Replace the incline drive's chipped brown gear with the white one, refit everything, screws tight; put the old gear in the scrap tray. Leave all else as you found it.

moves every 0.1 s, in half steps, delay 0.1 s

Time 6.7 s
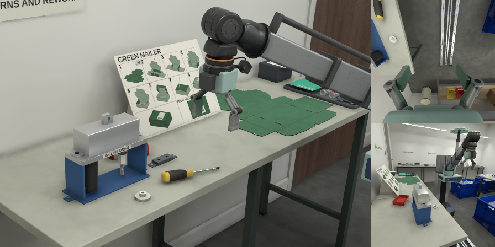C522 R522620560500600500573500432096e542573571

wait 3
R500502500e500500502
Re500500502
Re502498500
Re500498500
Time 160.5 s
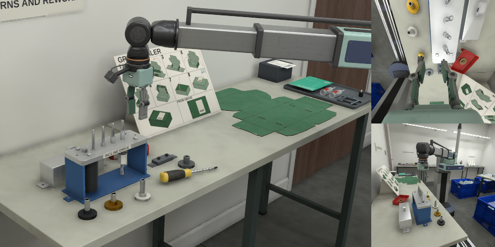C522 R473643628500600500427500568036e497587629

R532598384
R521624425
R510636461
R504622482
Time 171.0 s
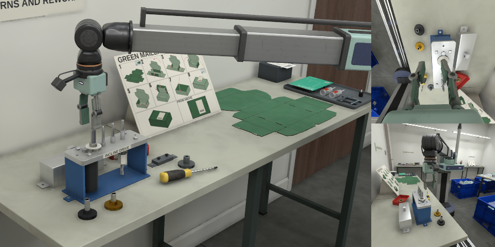C522 R444641600500600500427500568036e468586604

R505636407
R503634425
R501622443
R501598465
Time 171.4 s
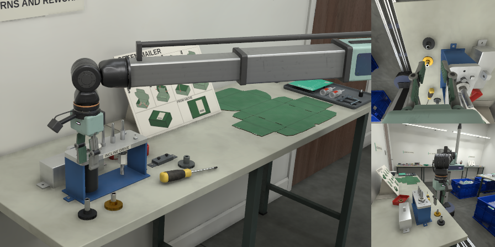C522 R444662584500600500427500568037e468604590

R502572482
R502542492
hold
hold
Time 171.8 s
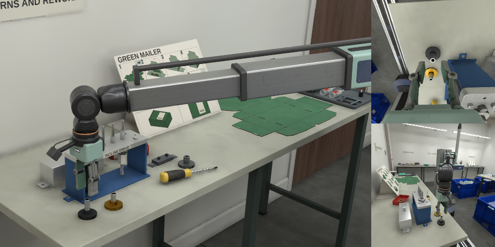C522 R444676579500600500427500568037e468617586

hold
hold
R500520502
R500542502
R500562502
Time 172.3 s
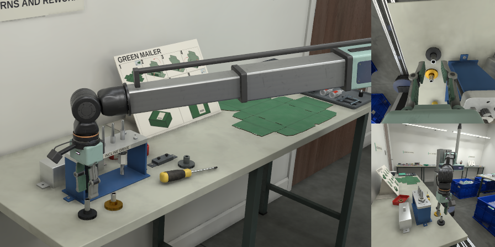C522 R445677579500600500427500568037e468618586

R500566500
R500556500
R500542500
R500526500
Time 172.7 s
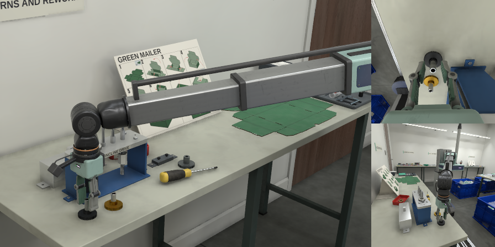C522 R445687579500600500427501568037e468627586

hold
hold
R500502500
R500500500500500500480
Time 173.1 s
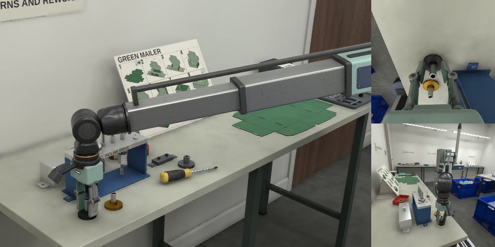C522 R445690579500600500427500568037e468630586

hold
R500500500
hold
hold
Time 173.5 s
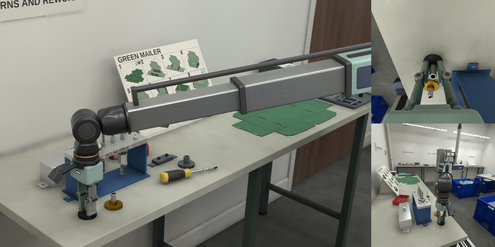C522 R445691579500600500427500568019e468630586

hold
R500500500500500500497
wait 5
R500486500
R500470500
R500444500
R500422500
R500394500
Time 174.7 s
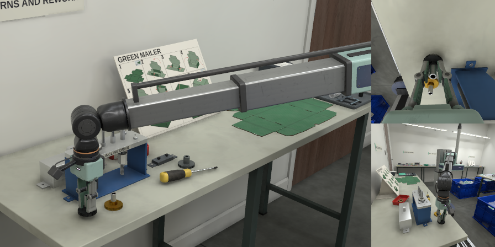C522 R445687579500600500427500568019e468626586

R502372502
R502356513
R504348529
R506356558
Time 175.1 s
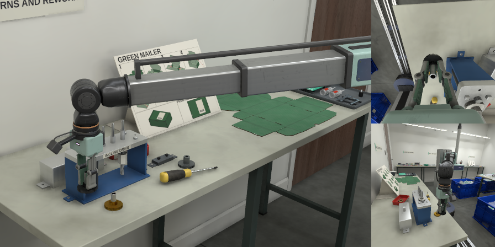C522 R445668580500600500427500568019e469610586

R509370587
R512392611
R514412623
R514432623
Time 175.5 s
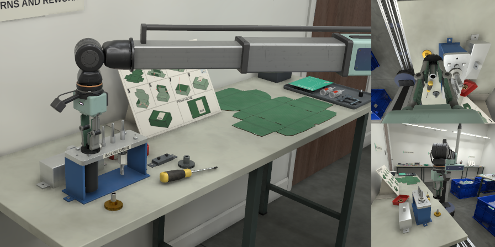C522 R446646592500600499427500568019e470590597

R513452619
R511472606502500500500
R511490594
R508512571
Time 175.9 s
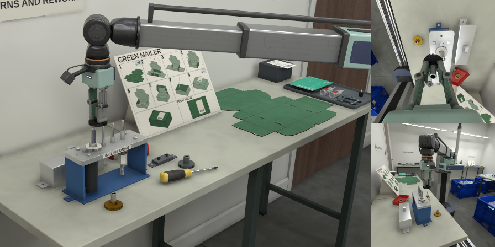C522 R448637611500600499427500568019e473582614

R506528550
R503534527
R502530513
R499518504
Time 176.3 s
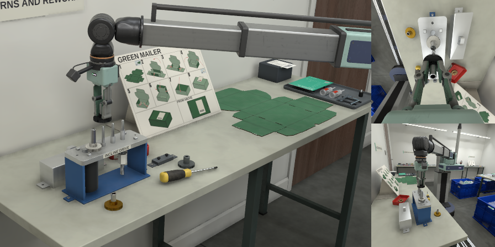C522 R449640621500600500427500568019e474584623

R500510502
hold
hold
hold
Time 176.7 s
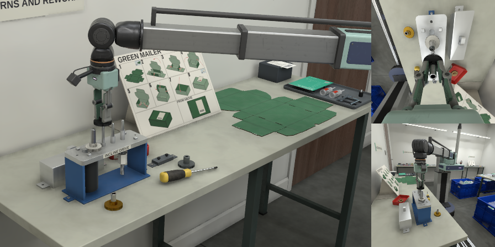C522 R449642621500600500427500568019e474586623

R500506500
R500514498
R500520498
R500524498
R500530500
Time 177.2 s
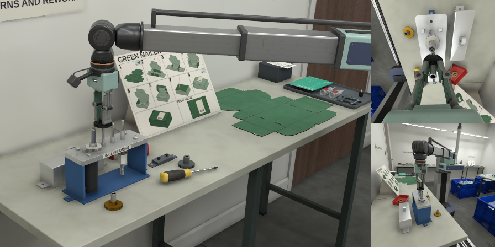C522 R449644621500600500427500568019e474588623

R500534500
R500538500
R498538500
R498540500
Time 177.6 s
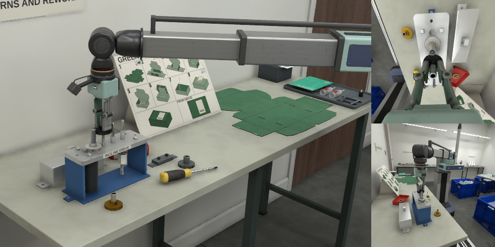C522 R449649621500600500427500568019e474592623

R498538500
R498532500
R498522500
hold
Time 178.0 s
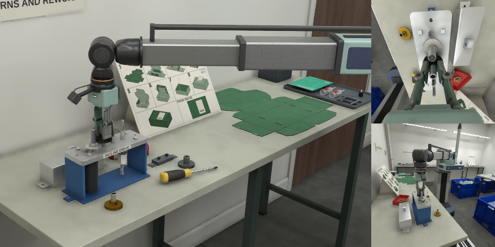C522 R449655621500600500427500568019e474598623

hold
hold
R498502500500500500514
hold
hold
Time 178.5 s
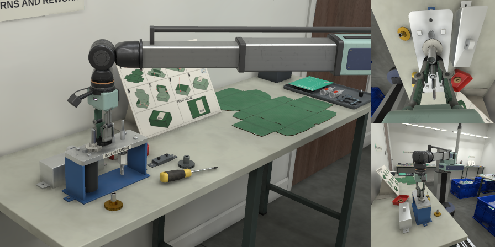C522 R449657621500600500427500568019e474599623

hold
R502498500
R502486500
R502470500
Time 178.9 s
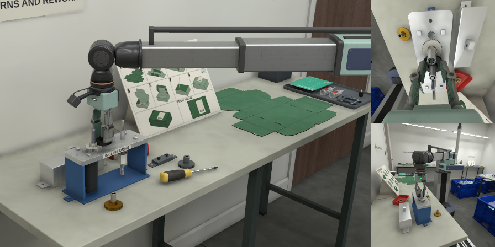C522 R449657621500600500427500568034e474599623

R500444500
R500422500500500500503
R501398496
R504388489
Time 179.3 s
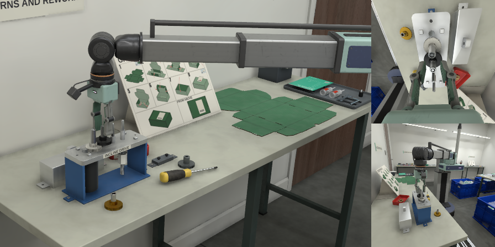C522 R449650621500600500427500568034e474593623

R512406472
R519444449
R530504424
R536556405
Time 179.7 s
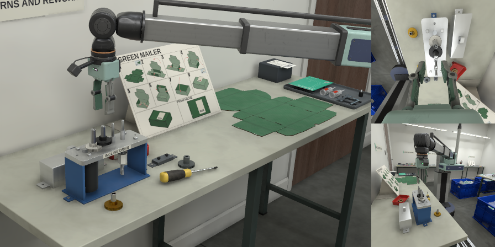C522 R451634618500600500427500568037e475579620

R539596400
R536620403
R531634417
R527644430
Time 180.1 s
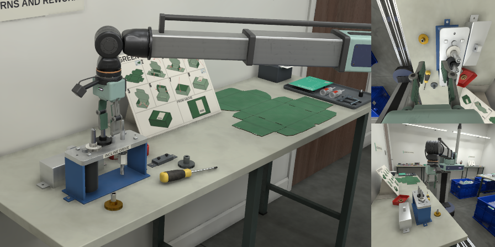C522 R456646602500600500427500568037e481590606

R518642453
R512630470
R505602487
R503572495
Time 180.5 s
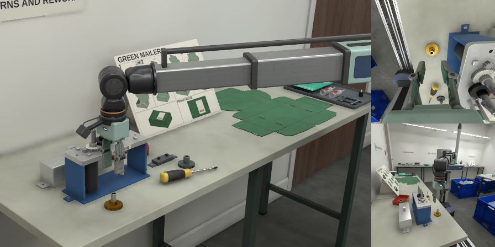C522 R460669593500600501427500568037e484610598

R500542498
hold
hold
hold
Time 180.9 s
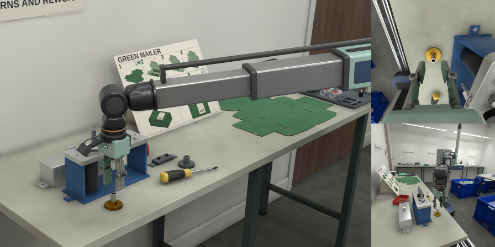C522 R460678592500600500427500568037e484618597

hold
R500520502
R502538502
R502556502
R500558500
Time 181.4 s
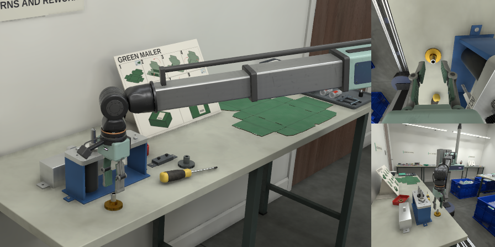C522 R460680592500600500427500568036e484620597

R500550500
R500538500
R500524500
R500512500
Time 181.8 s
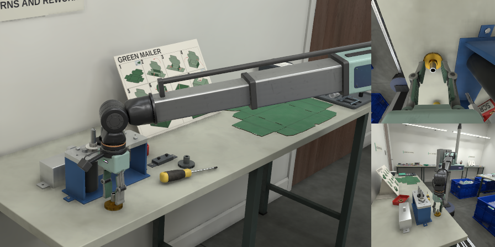C522 R460689592500600500427500568037e484628597

hold
hold
R500500500500500500480
hold
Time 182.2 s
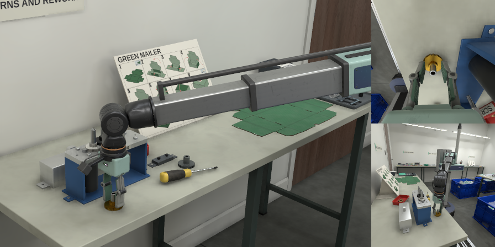C522 R460691592500600500427500568037e484629597

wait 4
R500500500500500500496
hold
hold
R500486500
R500466500
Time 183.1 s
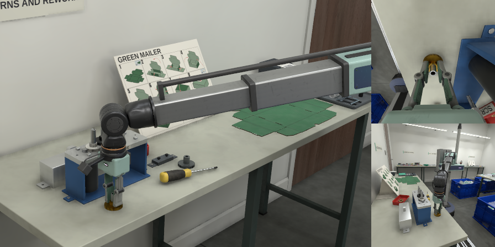C522 R460691592500600500427500568020e484629597

R500436500
R500410500
R500380500
R499358504
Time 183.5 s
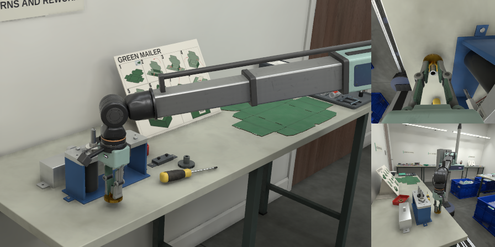C522 R460683592500600500427500568020e484622597

R498342520
R496338540
R490350571
R486368597
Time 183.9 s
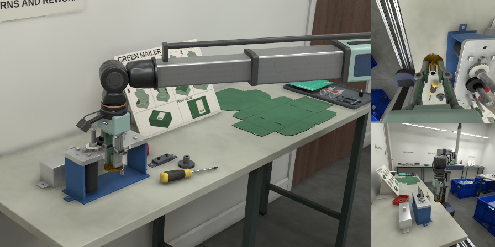C522 R460659595500600500427500568020e484601600

R485396613
R484420619
R486448611
R486472601
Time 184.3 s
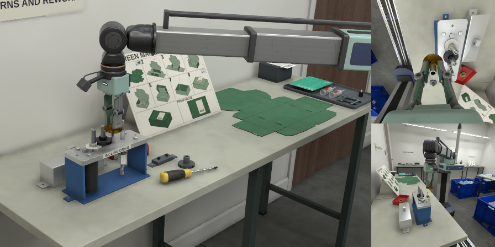C522 R457640611500600500427500568020e482584614

R488500579
R491522555
R495534534
R499532516
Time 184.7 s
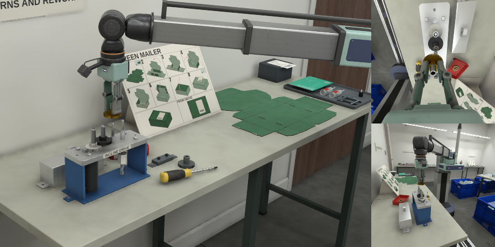C522 R455638625500600500427500568020e480583627

R501520506
hold
hold
hold
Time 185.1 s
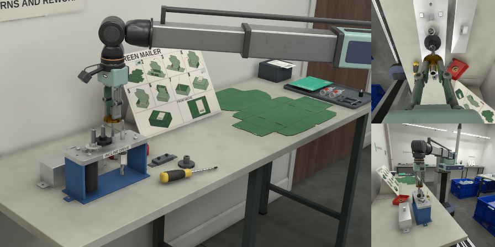C522 R455642628500600500427500568020e480586629

hold
R498506500
R498514500
R498520498
R500524498
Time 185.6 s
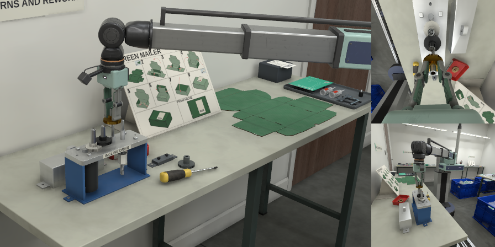C522 R455644628500600500427500568020e480587629

R500530498
R500538500
R500542500
R498542500
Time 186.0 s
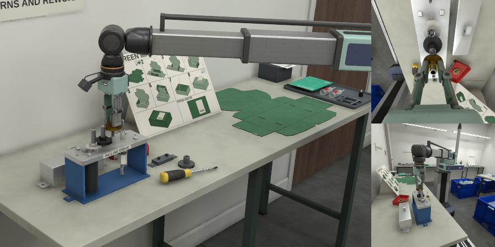C522 R455649627501600500427500568020e480591629

R498536500
R498524500
R498512500
hold
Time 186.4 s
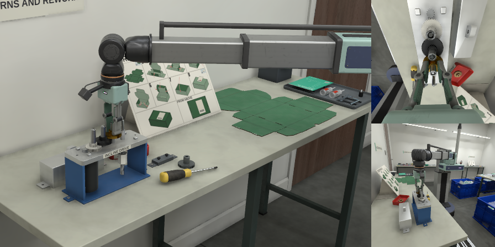C522 R455654627500600500427500568020e480597629

hold
R498502500500500502513
hold
hold
hold
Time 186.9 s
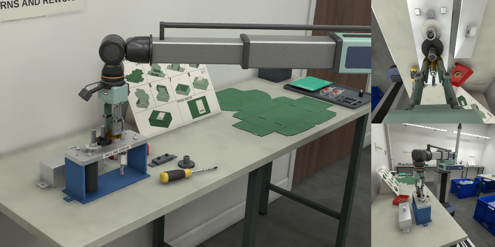C522 R455654627500600500427500568024e480597629

hold
hold
R500498500
R500486500
R502468500
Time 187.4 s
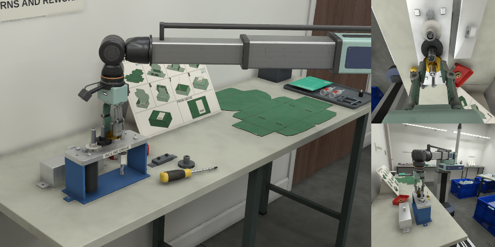C522 R455655627500600500427500568033e480597629

R502444500
R502422500500500500503
R507404504
R516398509
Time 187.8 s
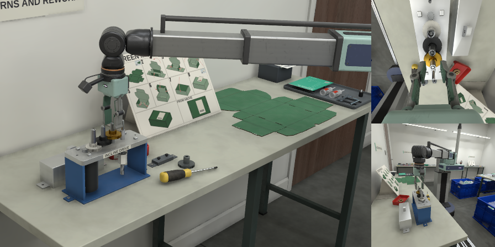C522 R455647627500600500427500568033e480591629

R542424525
R565464540
R589520555
R602562562
